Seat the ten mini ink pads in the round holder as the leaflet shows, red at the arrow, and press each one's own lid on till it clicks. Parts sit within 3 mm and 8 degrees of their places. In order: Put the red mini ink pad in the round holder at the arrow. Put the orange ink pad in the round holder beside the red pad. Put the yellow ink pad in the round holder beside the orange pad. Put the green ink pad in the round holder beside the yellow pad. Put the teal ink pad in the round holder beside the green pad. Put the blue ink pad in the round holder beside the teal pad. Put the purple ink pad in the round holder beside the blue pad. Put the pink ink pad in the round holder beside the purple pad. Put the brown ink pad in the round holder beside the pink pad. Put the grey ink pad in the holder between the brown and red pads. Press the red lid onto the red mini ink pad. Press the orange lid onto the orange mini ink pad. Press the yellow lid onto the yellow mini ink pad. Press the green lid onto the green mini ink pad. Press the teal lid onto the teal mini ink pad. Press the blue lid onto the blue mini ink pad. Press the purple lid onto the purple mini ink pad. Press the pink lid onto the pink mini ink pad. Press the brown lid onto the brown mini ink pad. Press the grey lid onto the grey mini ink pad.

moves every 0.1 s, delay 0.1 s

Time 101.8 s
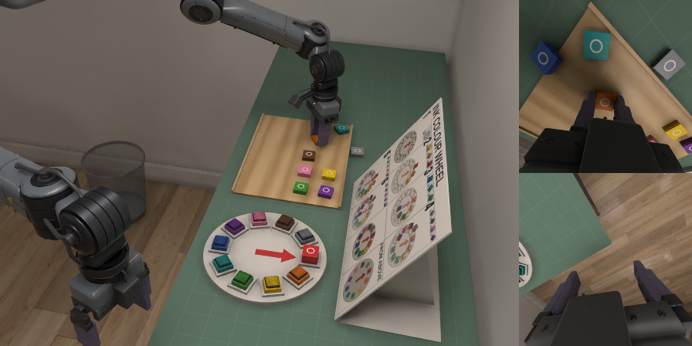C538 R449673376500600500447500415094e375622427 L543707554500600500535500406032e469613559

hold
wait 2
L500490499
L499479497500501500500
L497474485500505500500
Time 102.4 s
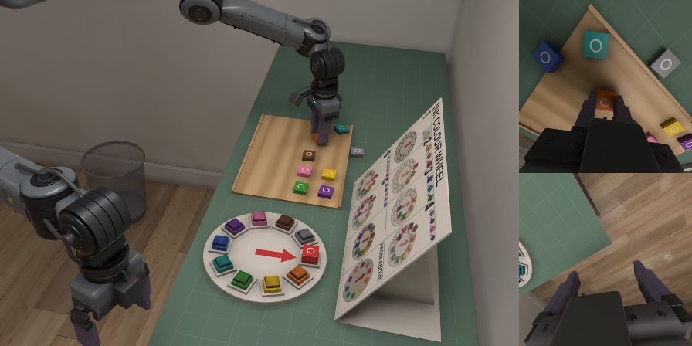C538 R449673376500600500447500415094e375622427 L542702553500600500534500406031e467614559

L494474471500510500500
L492482458500513500500
L492492451500514501500
L491498448500513501500
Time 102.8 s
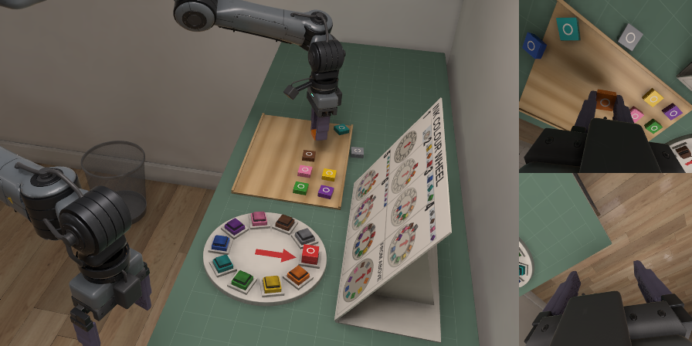C538 R449673376500600500447500415094e375622427 L539694537500600500517500401031e465617553

L491499448500513500500
L490500448500513500500
L491500449500513500500
L492500449499513500500
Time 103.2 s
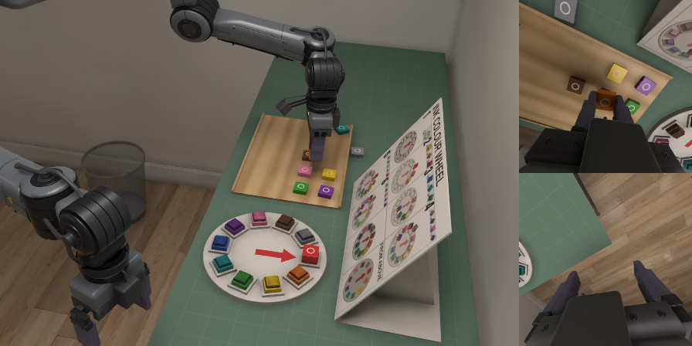C538 R449673376500600500447500415094e375622427 L536694514500600501497501400031e465619545

L490500448499513501500
L490500449500513500500
L491500449500513500500
L491500449500513500500
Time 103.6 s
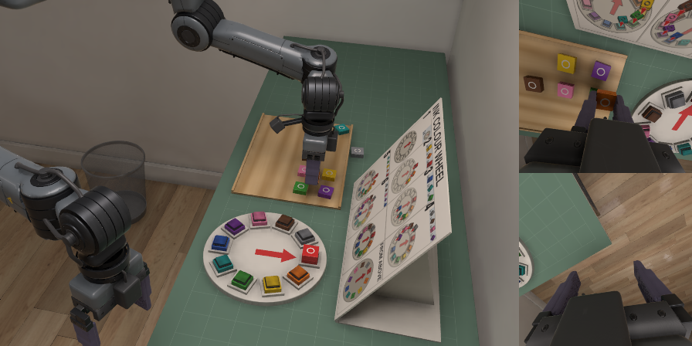C538 R449673376500600500447500415094e375622427 L532694491500600500477500403031e468620537

L491500448499513500500
L490500449499513500500
L490500450500513500500
L491500449500513500500e519495475
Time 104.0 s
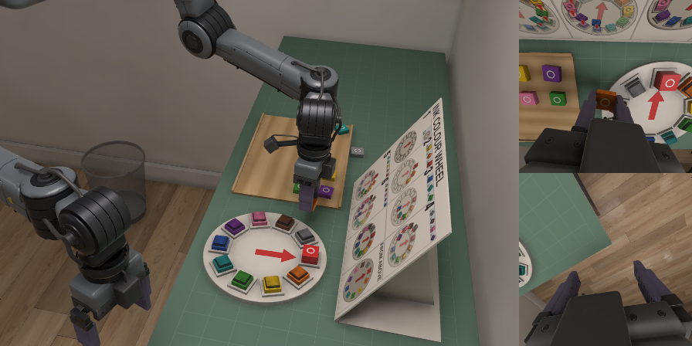C538 R449673376500600500447500415094e375622427 L528694468500600500458500409031e474620527

L491499448500513500500
L491500449500513500500
L490501450499513500500
L491502453499513500500
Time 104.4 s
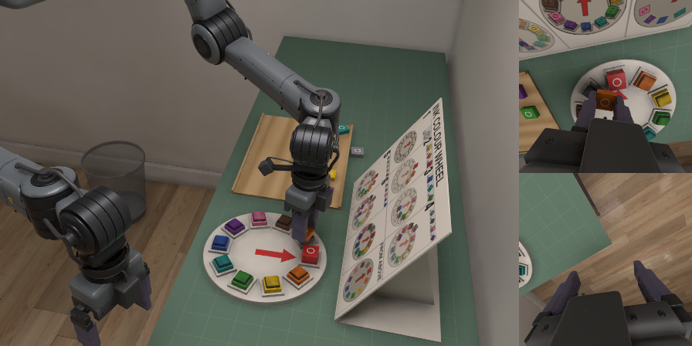C538 R449673376500600500447500415094e375622427 L524695446500600500441500420031e482617514

L493503459499512500500
L495505470500510500500
L496507481500508500500
L498505491499505500500
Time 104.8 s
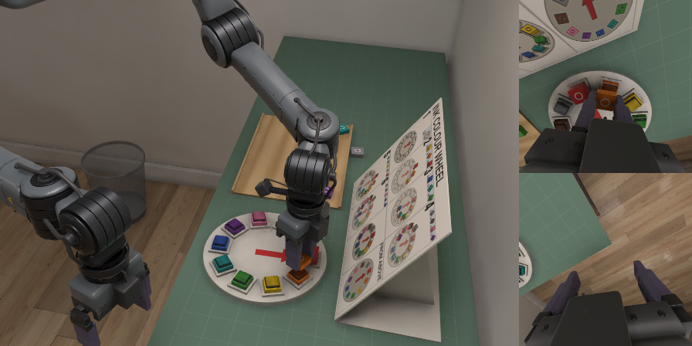C538 R449673376500600500447500415094e375622427 L522697432500600500429500430031e487612503

hold
L500500501500500500500
hold
L500501500
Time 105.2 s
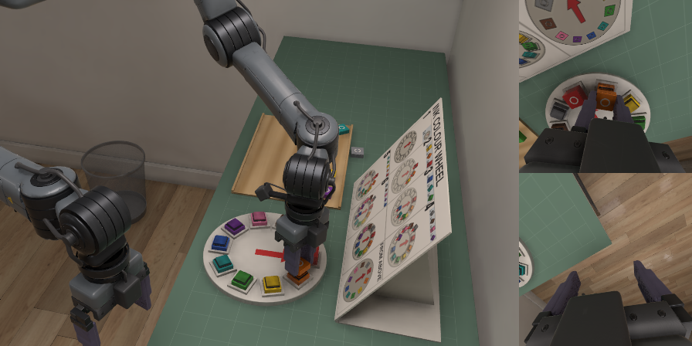C538 R449673376500600500447500415094e375622427 L521697431500600500428500431031e487612503

L500505500
L500508500
L500508500
L501507501
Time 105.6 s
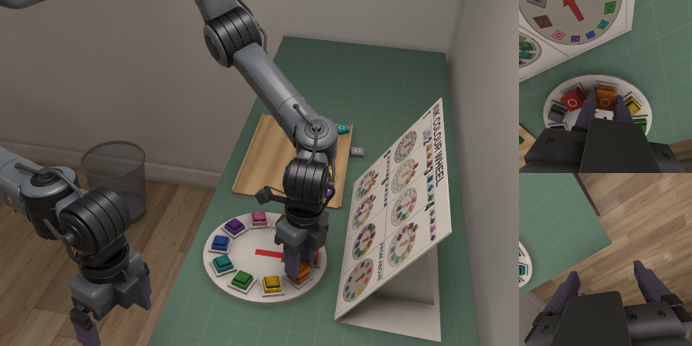C538 R449673376500600500447500415094e375622427 L521700431500600500428500431031e488612502

L500507501
L500507500
L500505500
hold
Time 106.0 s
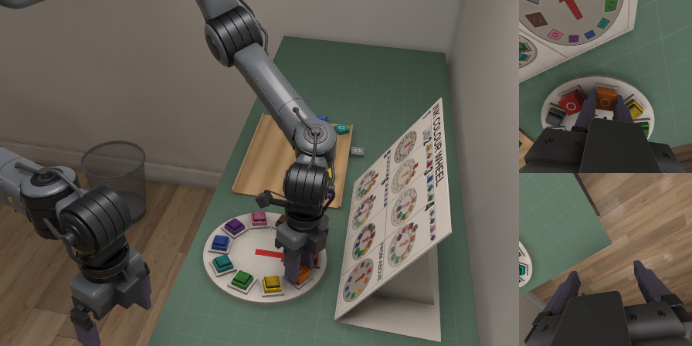C538 R449673376500600500447500415094e375622427 L522702431500600500428500431031e488611502

hold
L499500500
L499496500
L500496500
hold
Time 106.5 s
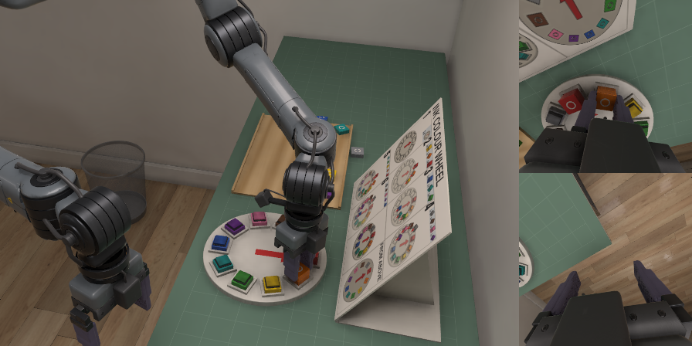C538 R449673376500600500447500415094e375622427 L522701431500600500428500431031e488612502

L500499500
hold
hold
hold
L500503500500500500515
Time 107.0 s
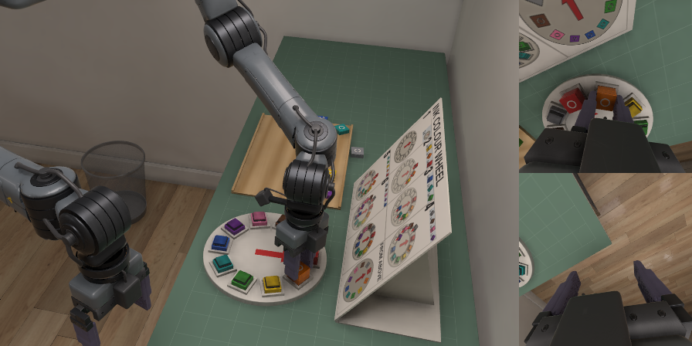C538 R449673376500600500447500415094e375622427 L522701431500600500428500431031e488612503

L501506500
hold
L500502500
hold
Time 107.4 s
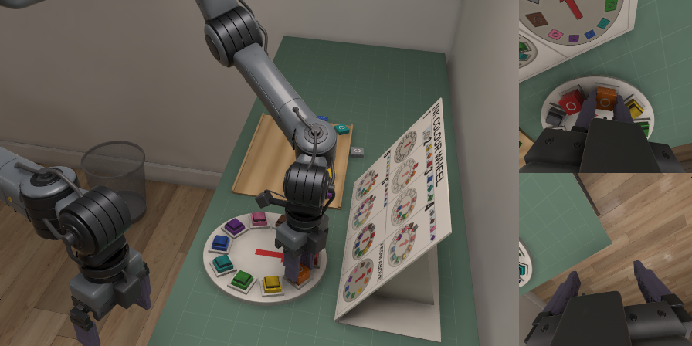C538 R449673376500600500447500415094e375622427 L522702431500600500428500431033e488611502

hold
hold
hold
L500489502
L502480507
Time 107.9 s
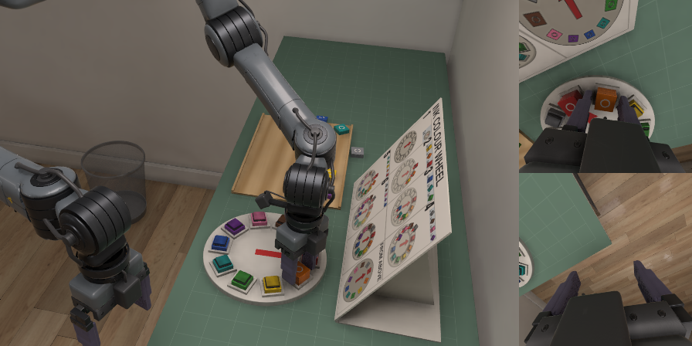C538 R449673376500600500447500415094e375622427 L522702431500600500428500431046e488612503

L508483524500496500500
L513490542500492500500e495509531
L515496552501491500500
L516499554501491500500
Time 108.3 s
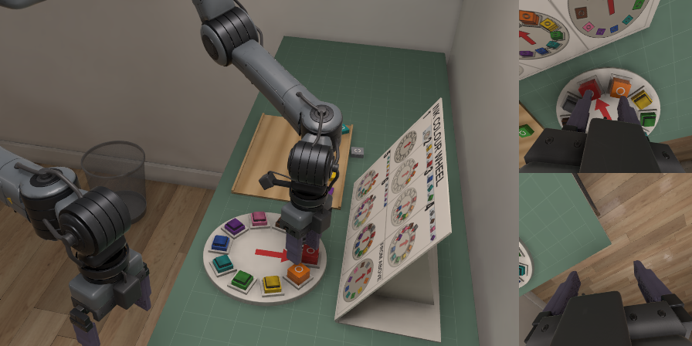C538 R449673376500600500447500415094e375622427 L525695444500600500433500426046e485616515

L515500553500490500500
L515500553500490500500
L516501554500491500500
L516501553500491500500
